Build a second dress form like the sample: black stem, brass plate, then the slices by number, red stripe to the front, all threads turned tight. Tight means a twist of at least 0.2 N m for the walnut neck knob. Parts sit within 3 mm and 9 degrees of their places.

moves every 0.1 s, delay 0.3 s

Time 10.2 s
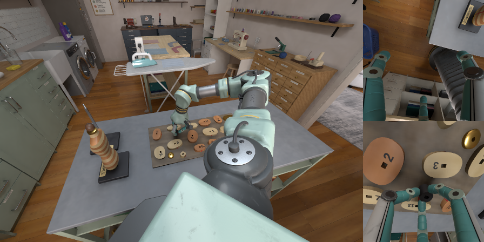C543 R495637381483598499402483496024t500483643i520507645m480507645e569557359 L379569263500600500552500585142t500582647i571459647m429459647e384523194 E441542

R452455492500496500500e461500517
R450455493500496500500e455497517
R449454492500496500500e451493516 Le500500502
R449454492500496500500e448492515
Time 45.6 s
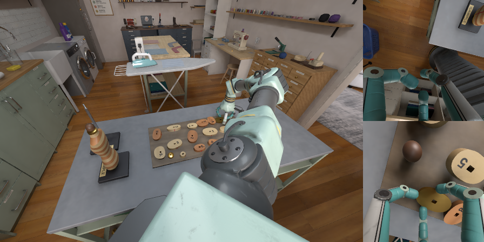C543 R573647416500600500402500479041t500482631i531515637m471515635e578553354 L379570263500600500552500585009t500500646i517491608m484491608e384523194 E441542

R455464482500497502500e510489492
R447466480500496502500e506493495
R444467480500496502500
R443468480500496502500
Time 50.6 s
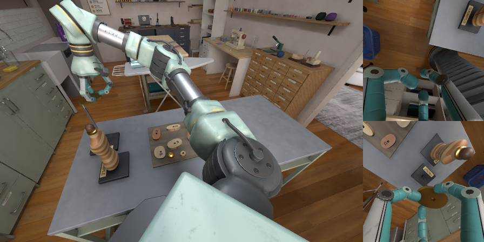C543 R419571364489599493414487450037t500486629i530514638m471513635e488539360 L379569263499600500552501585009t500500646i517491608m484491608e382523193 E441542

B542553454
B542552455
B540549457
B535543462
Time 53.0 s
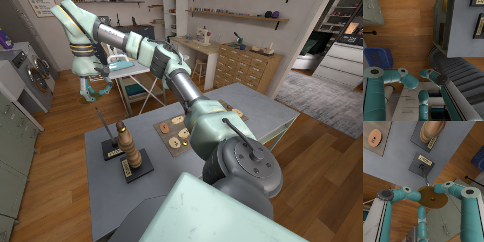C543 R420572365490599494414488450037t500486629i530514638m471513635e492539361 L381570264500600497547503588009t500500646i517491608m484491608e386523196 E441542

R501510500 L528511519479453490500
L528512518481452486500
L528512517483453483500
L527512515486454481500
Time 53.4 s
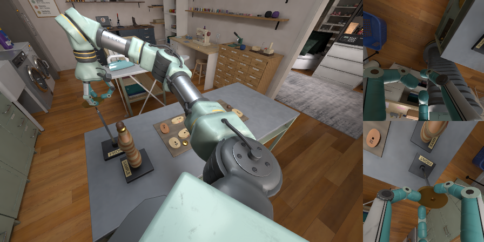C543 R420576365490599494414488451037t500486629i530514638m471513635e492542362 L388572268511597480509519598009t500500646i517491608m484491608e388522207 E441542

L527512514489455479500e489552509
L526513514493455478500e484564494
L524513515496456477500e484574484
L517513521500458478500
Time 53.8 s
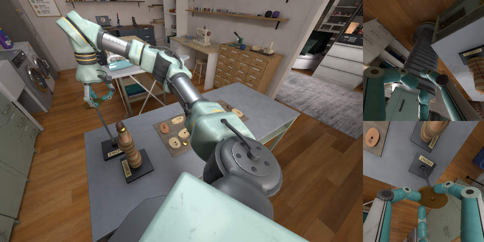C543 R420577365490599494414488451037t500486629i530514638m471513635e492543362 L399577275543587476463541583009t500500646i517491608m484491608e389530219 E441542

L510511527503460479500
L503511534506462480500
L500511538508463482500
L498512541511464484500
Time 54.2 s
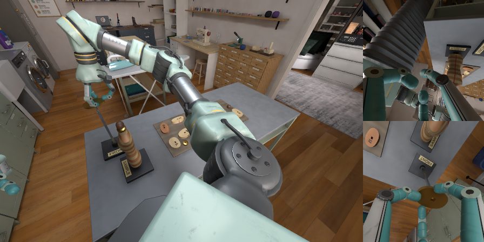C543 R420577365490599494414488451037t500486629i530514638m471513635e493543362 L407581282570571503440558555010t500500646i517491608m484490608e384553215 E441542

L497511542513464486500
R501498498 L497511542515465488500
L498511542516465490500
L499511542517466493500e532562502
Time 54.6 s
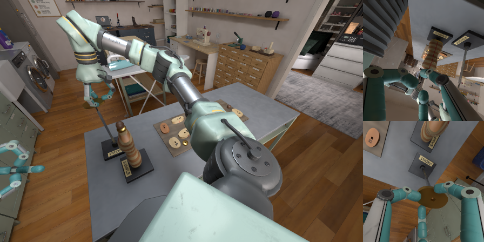C543 R420577365490599494414488451037t500486629i530514638m471513635e493543362 L407585297574553541434567533010t500500646i517491608m484490608e385576211 E441542

L499511543517466495500
L500510544518467498500
L501510545517469500500
L503508546514474502500
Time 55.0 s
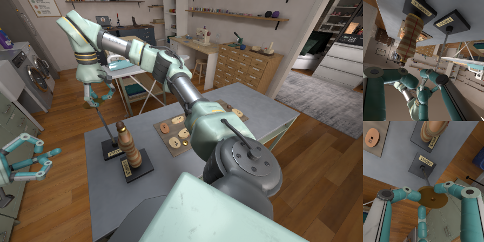C543 R420577365490599494414488451037t500486629i530514638m471513635e493543362 L405589314555534577431571518010t500500646i517491608m484490608e392598209 E441542

L505507547510480503500
L507505548506488503500
L509505549
L510504548
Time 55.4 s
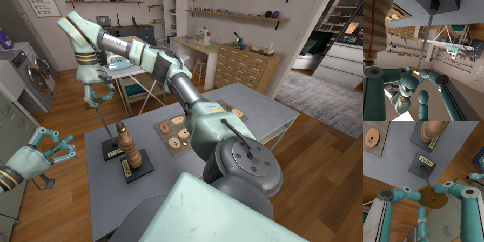C543 R420578365490599494414488451037t500486629i530514638m471513635e492543362 L404592330524517595428569506010t500500646i517491608m484490608e407615214 E441542

L510503545
L508501535
L506501524
L503499511
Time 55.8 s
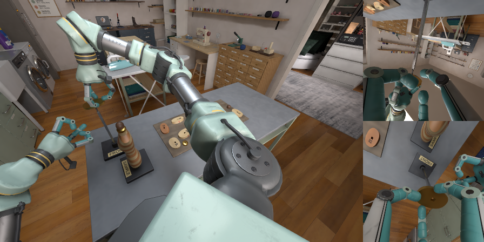C543 R420578365490599494414488451037t500486629i530514638m471513635e492543362 L406594349517514598427568503010t500500646i517491608m484490608e416614230 E441542

hold
L501498499
hold
hold
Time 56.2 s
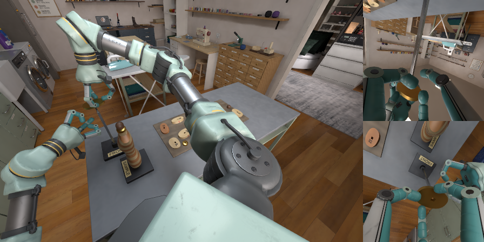C543 R420578365490599494414488451037t500486629i530514638m471513635e492543362 L407595356517514598426568503010t500500646i517491608m484490608e418612235 E441542

hold
hold
L501497497
L501496496
L501496496
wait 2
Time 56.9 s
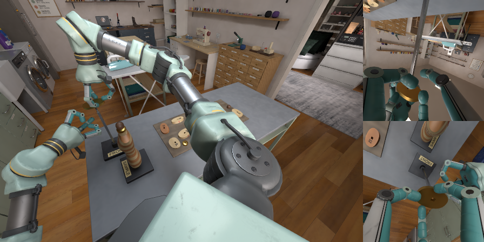C543 R420578365490599494414488451037t500486629i530514638m471513635e492543362 L408595356517514598426567503010t500500646i517491608m484490608e418612236 E441542

R501498498500500501500
R501500498498499502500
R502502498496498503500
R502506499495497503500
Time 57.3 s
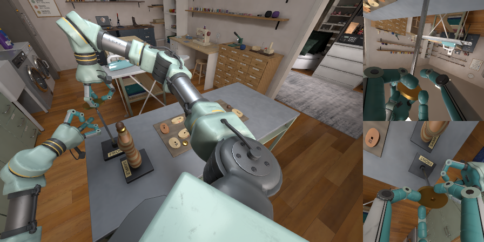C543 R420578365490599494414488451037t500486629i530514638m471513635e492543362 L408594356517514598426567503010t500500646i517491608m484490608e418612235 E441542

R502509499495497503500
R501515498
R501519498498499501500
R500521498
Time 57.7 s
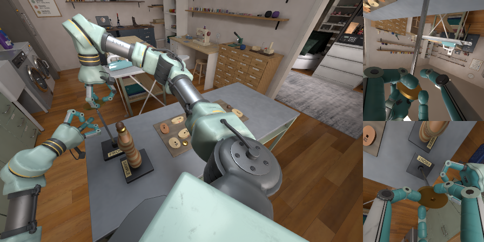C543 R420579365487599489415483449037t500486629i530514638m471513635e494545362 L408594356517514598426567503010t500500646i517491608m484490608e418612235 E441542

R501521498
R501516498
R501510498500500500500
hold
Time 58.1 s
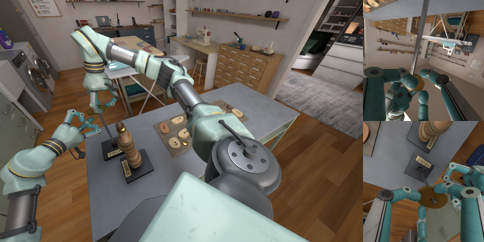C543 R420586365486598487416481449037t500486629i530514638m471513635e495550363 L408595356517514598426567503010t500500646i517491608m484490608e418612235 E441542

R501500498
hold
hold
R501499498t500499501i491498497m508499497
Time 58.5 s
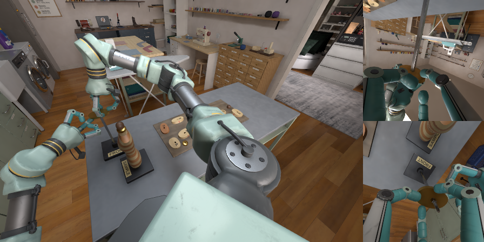C543 R420591365486598487416481449037t500486629i530514638m471513635e495554364 L408594356517514598426567503010t500500646i517491608m484490608e418612235 E441542

Rt500490508i496501501m503502502
Rt500480512i503505504m496506506
Rt500476512i505507505m493507507
Rm493506505
Rt500490503i504503502 Lt500499500
Rt500497501
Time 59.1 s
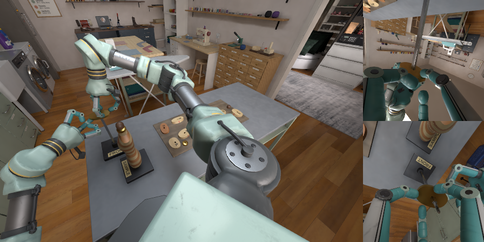C543 R420591365486598487416481449043t500476636i529515639m471515638e495554364 L408595356517514598426567503010t500501647i517491608m484490608e418612235 E441542

Rt500498500
Rt500500499
hold
Lt500498500
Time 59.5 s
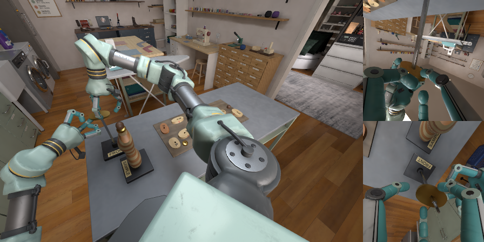C543 R420591365486598486416481449066t500459644i535521643m465521643e495554364 L408595356517514598426567503010t500501647i517491608m484490608e418612235 E441542

hold
R501496498 L501500498t500498499
R501492498 L501504498500499499500
R501484498 L501513498496496495500
R501475498 L502524499491492490500
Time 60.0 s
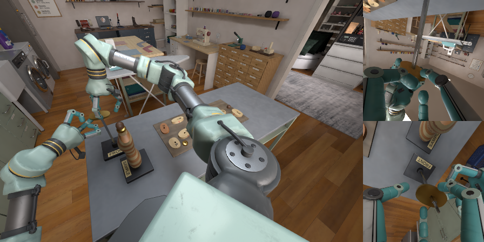C543 R420591365486598486416481449066t500459643i535521643m465521643e495554364 L408595356517514598426567503009t500500648i517491608m484490608e418612235 E441542

R505471500501500499500 L502533499486489484500
R513473503 L502539499483487480500t500501500e511505506
R525482509502500498500t500494504i505503504m495503504 L502542499480486478500e503498505
R537494514502501497500 L501544500479487477500e494490506
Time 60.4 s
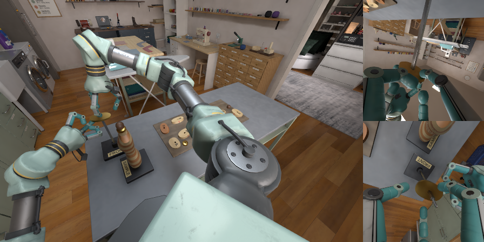C543 R420585364486598486416481449066t500459643i535521643m465521643e495549363 L408601356513519597431572494010t500499646i517491608m484490608e421614235 E441542

R547506518503501495500 L501544501478488477500e489483509
R554515521504501494500 L500544500478489476500e486478512
R557518522504501494500 L499542500478491477500e487474515
R558519523504501494500 L498540500480492479500e490472518
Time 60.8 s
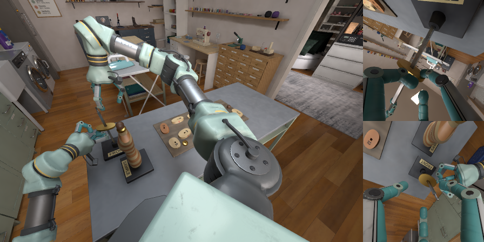C543 R427580368488599488416484449075t500455646i539523646m461523646e500546365 L408614356506537593452582470009t500500647i517491608m484490608e422614236 E441542

R558519523504502494500 L499534499483495483500e496475519
R558520523504501494500 L500526499488497489500
R558520522504502494500 L499518498493499495500
R558520522504501494500 L497512496496499499500
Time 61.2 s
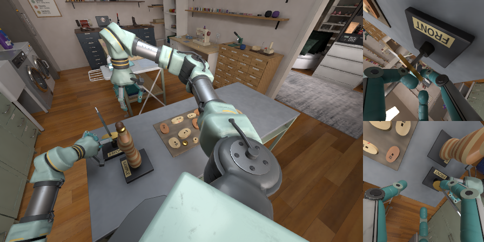C543 R449587377495600494414493449078t500453647i540524647m460524647e520549369 L407632356509560580483580442010t500500647i517491608m484490608e417605241 E441542

R558519522504502494500 L493507494498500500500
R558519523504501494500 L489502491
R557519522504501494500 L487500490
R557520523504501494500 L489499491
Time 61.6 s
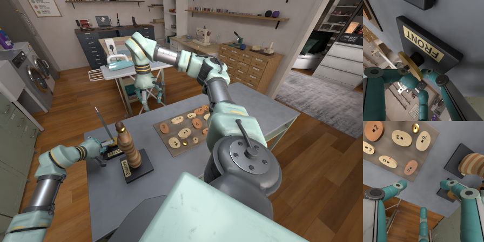C543 R469594385502600498413501451078t500453647i540524647m460524647e537552368 L406640356512566574489575435010t500501647i517491608m484490608e417603243 E441542

R557520523504502494500 L493499494
R558520523504502494500
R558520523504502494500 L500498498
R558519523504501493500
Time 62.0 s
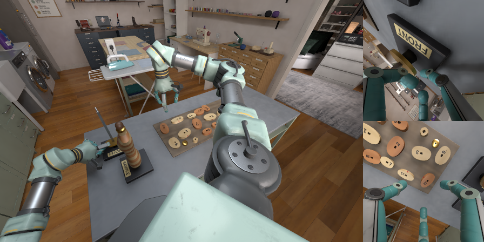C543 R489602394509600503413509452078t500453647i540524647m460524647e551554366 L402641354512567574489575434009t500500647i517491608m484490608e416603242 E441542

R558519523504501493500
R557519523504501494500
R558520522504502494500
R557520522504502494500
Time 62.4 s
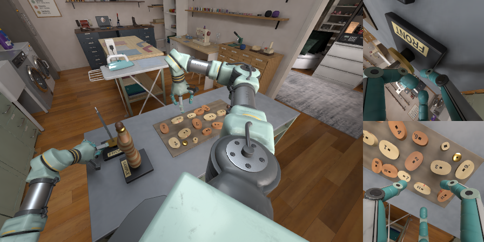C543 R509609403517598507413518455078t500453647i540524647m460524647e562555362 L402641353512567574489575434009t500500647i517491608m484490608e415603242 E441542

R558519523504502494500
R557519523504501494500
R555518522504501494500
R550517519504501495500
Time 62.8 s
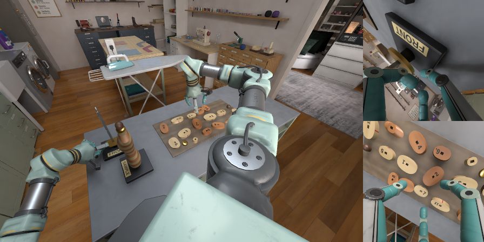C543 R527616410523597510413525457078t500453647i540524647m460524647e569555359 L402641353512567574489575434009t500500647i517491608m484490608e415602242 E441542

R540513515503501496500
R529509510502501497500
R517504506
R508501502501500499500
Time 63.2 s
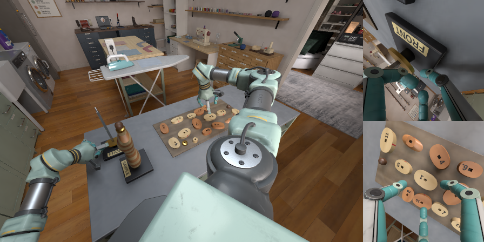C543 R546623418530595513415533459078t500453647i540524647m460524647e574555356 L401641353512567574489575434009t500500647i517491608m484490608e415602242 E441542

hold
hold
hold
R500498498
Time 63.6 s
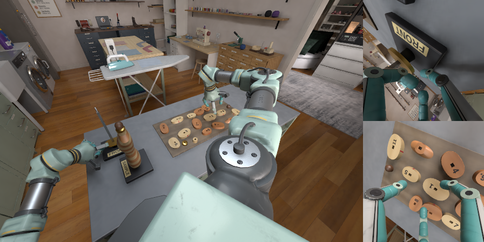C543 R554626422532594515415535461078t500453647i540524647m460524647e575555355 L401641353512567574489575434009t500500647i517491608m484490608e415602242 E441542

hold
R499498498
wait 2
Rt500499500i501501500m499501500
Rt500490502i509505502m491505502
Rt500480502i520511502m480511502
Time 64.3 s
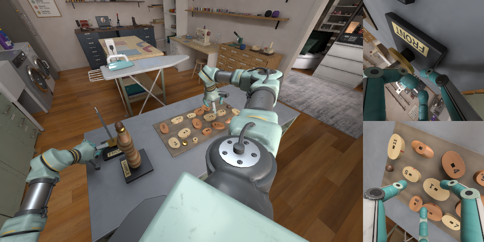C543 R554626422533593515415536461078t500453647i540524647m460524647e575555355 L401641353512567574489575434009t500500647i517491608m484490608e415602242 E441542

R500498498t500470500i526515500m474515500
Ri522513498m478513498
Rt500486498
Rt500492498
hold
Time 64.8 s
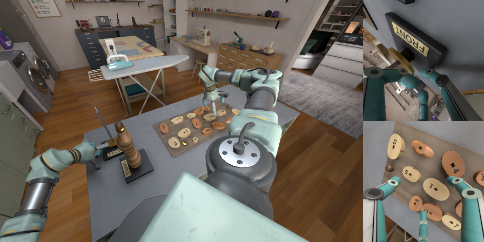C543 R554626422532593515415536461128t500428649i562536649m438536649e575555355 L401641353512567574489575434009t500500647i517491608m484490608e415602242 E441542

Rt500498500
hold
Rt500511500i493496500m507496500 L501495498
R500499499t500513500i490494500m510494500 L501490498
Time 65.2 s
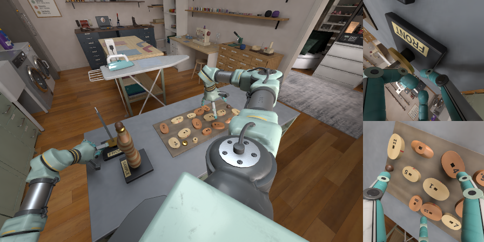C543 R554626422532593515415536461142t500418647i570541647m430541647e575555355 L401641353512567574489575434009t500500647i517491608m484490608e415602242 E441542

R500500499m509494499 L501481498502500502500
R500502499t500508499i492495499m509495499 L502471499506501506500
R500503498t500506499i492495499m509494499 L503462499511503512500
R500504498t500505500i491495499m511494500 L505457499516505517500
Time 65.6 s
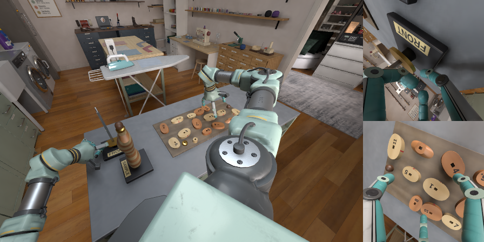C543 R554626422532593515415536461128t500428647i562536648m438536647e575555355 L402639353512567574489575434009t500500647i517491608m484490608e415602242 E441542

R500504499t500506500i491494500m511494500 L506454500520508521500
R500504499t500507500i490494500m511494500 L507454500523510523500
R501504499t500508500i489494500m509494500 L506453501524511524500
R501504499t500508500i496498500m505497500 L506453501524513524500
